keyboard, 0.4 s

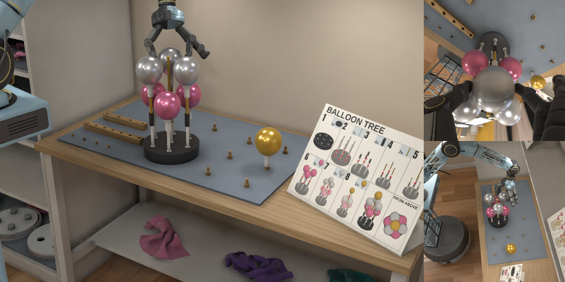R -141 576 1875, 6 91 -42, 99 -1 13, 83, tips 0 -56 176, 30 119 162, 0 50 178, -30 121 160. Camera 910, 0 43 90, 100 0 0

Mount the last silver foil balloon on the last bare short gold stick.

> d2 f1 w4 k1 j1 x3
